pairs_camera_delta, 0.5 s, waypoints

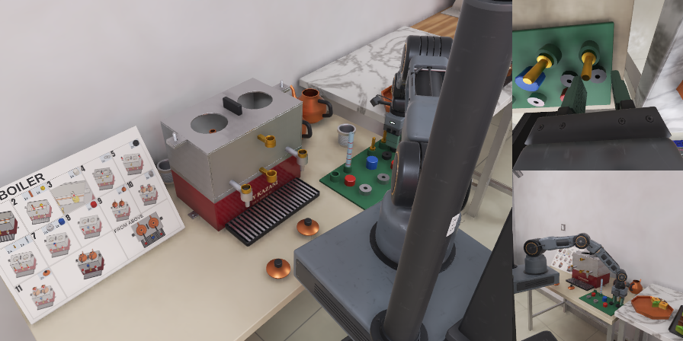R 438 -97 1384, 5 78 63, 68 -49 55, 41. Base. Camera 1604, -5 -77 -63

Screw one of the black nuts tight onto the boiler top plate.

position x=+1 y=+22 z=+17 | base forward=+0 left=+0 turn_left=+0.0
